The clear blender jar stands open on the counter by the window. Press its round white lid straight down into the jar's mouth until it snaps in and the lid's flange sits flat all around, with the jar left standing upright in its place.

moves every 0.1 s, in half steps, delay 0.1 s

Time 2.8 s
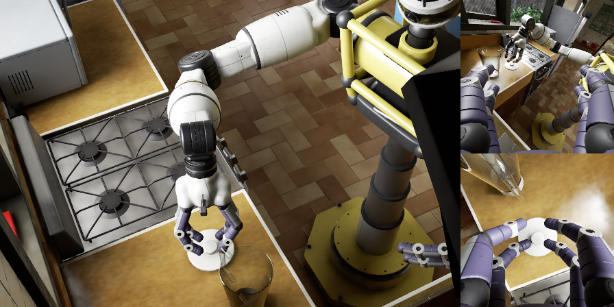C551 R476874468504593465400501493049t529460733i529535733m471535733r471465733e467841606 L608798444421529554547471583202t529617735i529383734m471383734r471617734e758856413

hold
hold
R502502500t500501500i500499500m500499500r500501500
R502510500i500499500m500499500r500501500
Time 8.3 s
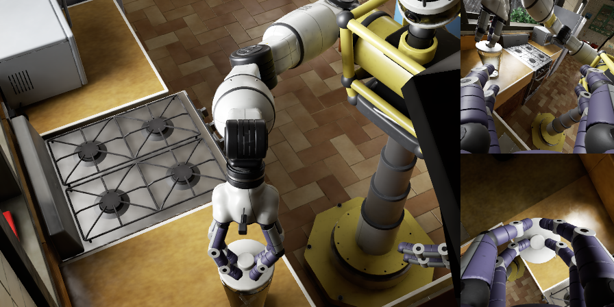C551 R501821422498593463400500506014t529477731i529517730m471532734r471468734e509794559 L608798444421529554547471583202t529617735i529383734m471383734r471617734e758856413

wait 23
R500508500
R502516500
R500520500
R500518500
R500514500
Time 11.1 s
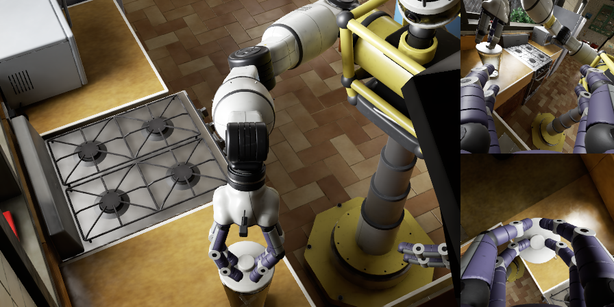C551 R501824422498593463400500506014t529477731i529517730m471532734r471468734e508796560 L608798444421529554547471583202t529617735i529383734m471383734r471617734e758856413

R502510500
R502508500
R500510500
R500512498
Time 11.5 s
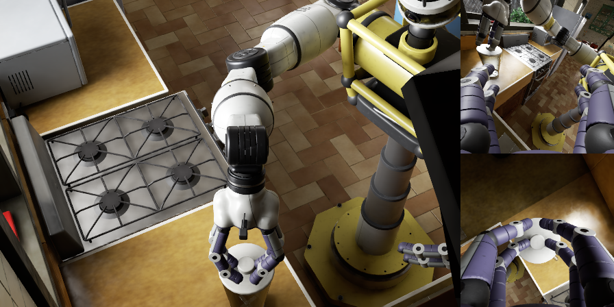C551 R501826422498593463400500506014t529477731i529517730m471532734r471468734e507798560 L608798444421529554547471583202t529617735i529383734m471383734r471617734e758856413

R499518496
R499524494r500515496
R497532494m500485496
R497538492e490530498
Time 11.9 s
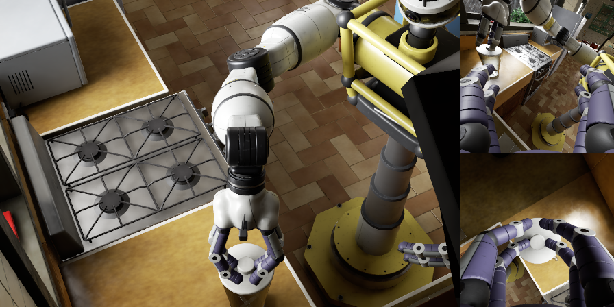C551 R501827422498593463400500506014t529477731i529517730m471532733r471468733e507798560 L609798444421529554547471583202t529617735i529383734m471383734r471617734e758856413

R497544490
R495550491
R495554491
R495554491
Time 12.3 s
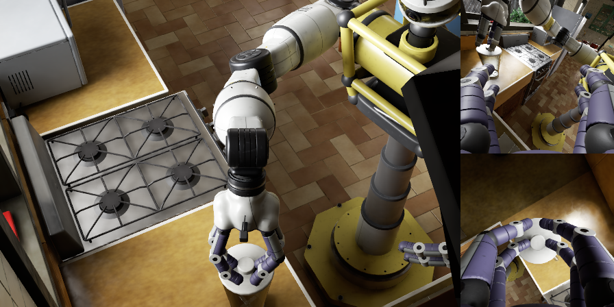C551 R502827422498593464400500506014t529477731i529517730m471533732r471469732e509798559 L609798444421529554547472583202t529617735i529383734m471383734r471617734e758856413

hold
R493554491
R493554491
hold
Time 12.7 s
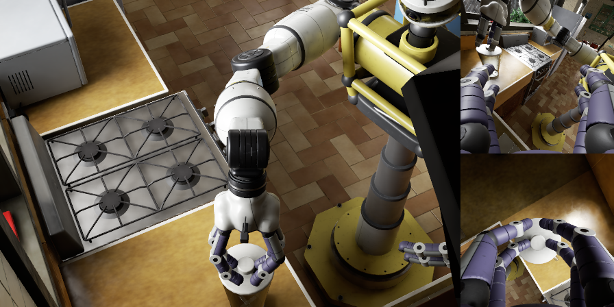C551 R502827422498594465400500506014t529477731i529517730m471533732r471469732e510798558 L609798444421529554547472583202t529617735i529383734m471383734r471617734e758856413

hold
R493546493
R495534495
R496522499
R498512500
R498504502
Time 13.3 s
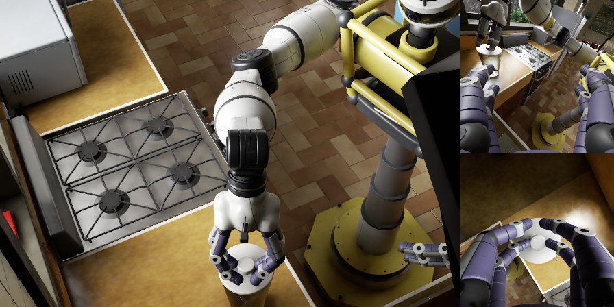C551 R502827422498594465400500506014t529477731i529517730m471533733r471469733e509797558 L609798444421529554547471583202t529617735i529383734m471383734r471617734e758856413

R498500502
R498498500
hold
R500498500
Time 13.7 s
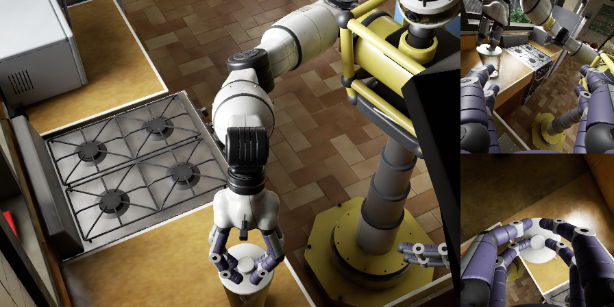C551 R501827422498593464400500506014t529477731i529517730m471532734r471468734e507798560 L608798444421529554547471583202t529617735i529383734m471383734r471617734e758856413

hold
hold
hold
R500500500
R500502502t500496501i500504501m500489496r500511496
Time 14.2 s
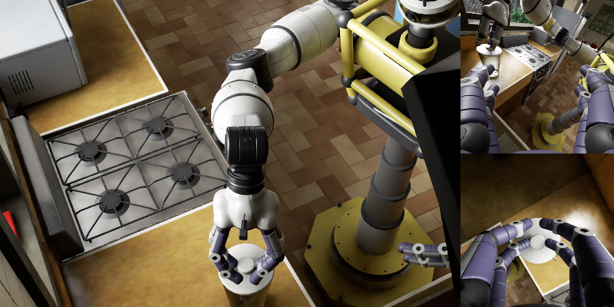C551 R501827422498593463400500506014t529477731i529517730m471532734r471468734e507798560 L608798444421529554547471583202t529617735i529383734m471383734r471617734e758856413

Rt500487502i500515503m500500499r500500499
R500500500t500480503i500525504m500511500r500489500
R500488500t500482503i500524504m500513501r500486501
R501472504t500493501i500511502m500508501r500492501
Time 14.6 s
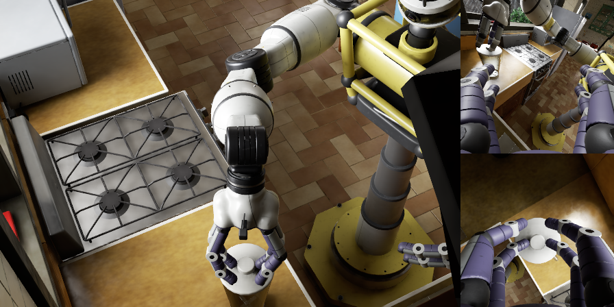C551 R501826422498593463400500506048t529461734i529535733m471538734r471463734e506799560 L608798444421529554547471583202t529617735i529383734m471383734r471617734e758856413

R502454514t500488501i500514501m500514501r500487501
R504440526t500478500i500523500m500522500r500478500
R503430546t500475500i500526500m500525500r500475500
R503430562
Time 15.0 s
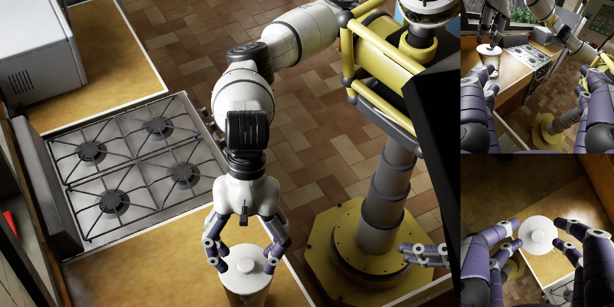C551 R502816426498593463400500506091t529441735i529558735m471558735r471442735e507793561 L609798444421529555547471583202t529617735i529383734m471383734r471617734e758856413

R501436573
R503450572e461492538
R503464562e470498529
R503478548
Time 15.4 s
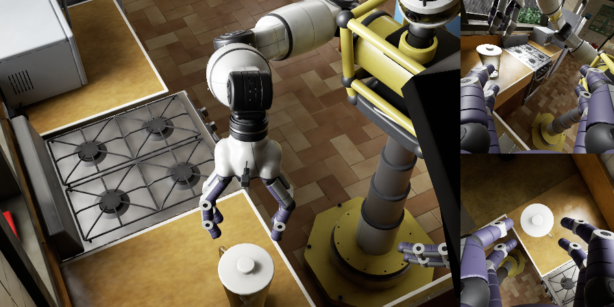C551 R503803441497592461400499506114t529430734i529570735m471570735r471431735e498790571 L609798444421528554547471583202t529617735i529383734m471383734r471617734e758857413

R500490526
R499498508
hold
hold
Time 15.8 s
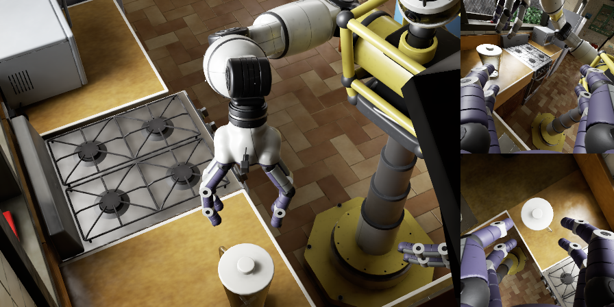C551 R503800446498593462400500506114t529430734i529570735m471570735r471430735e494790574 L608798444421529554547471583202t529617735i529383734m471383734r471617734e758856413

hold
hold
hold
hold
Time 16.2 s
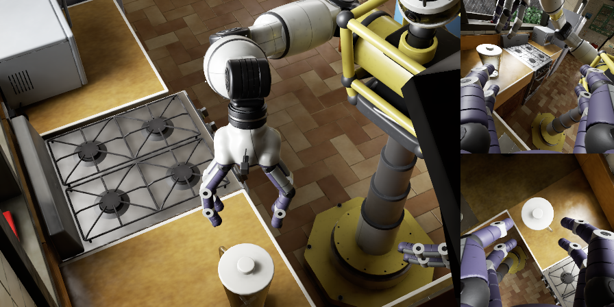C551 R503801446498593463400500506114t529430734i529570735m471570735r471430735e495789574 L608798444421529554547471583202t529617735i529383734m471383734r471617734e758856413

hold
hold
hold
hold
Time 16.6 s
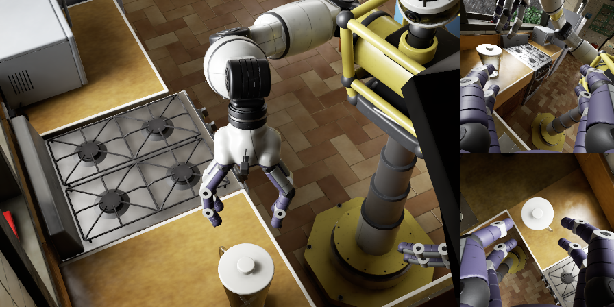C551 R503801446498593463400500506114t529430734i529570735m471570735r471430735e495789574 L608798444421529554547471583202t529617735i529383734m471383734r471617734e758856413

hold
hold
hold
hold
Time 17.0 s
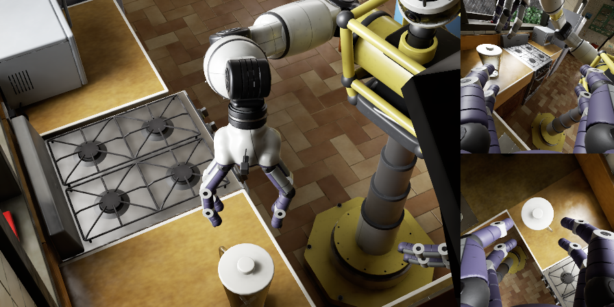C551 R503801446498593463400500506114t529430734i529570735m471570735r471430735e495789574 L608798444421529554547471583202t529617735i529383734m471383734r471617734e758856413

done
